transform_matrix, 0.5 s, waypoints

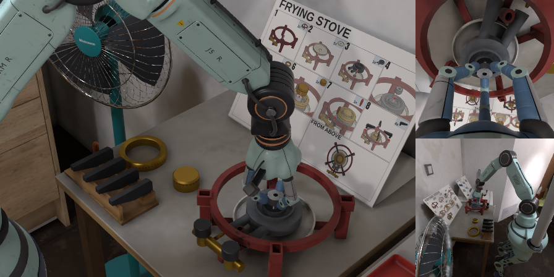R 491 -140 95, 14 8 -99, -12 99 6, 22, tips 0 -19 146, 16 9 146, -18 10 146. Base. Camera 4 -892 909, 34 72 -61, 90 -43 -1
matrix: -0.984 -0.117 0.137 0.491 -0.107 0.991 0.081 -0.140 -0.145 0.065 -0.987 0.095; gripper: 0.022; thumb: 0.000 -0.019 0.146; index: 0.016 0.009 0.146; middle: -0.018 0.010 0.146
base: 0.000 0.000 0.000

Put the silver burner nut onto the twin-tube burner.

matrix: -0.984 -0.117 0.136 0.491 -0.107 0.991 0.081 -0.140 -0.145 0.065 -0.987 0.089; gripper: 0.012; thumb: 0.000 -0.020 0.146; index: 0.015 0.009 0.146; middle: -0.017 0.010 0.146
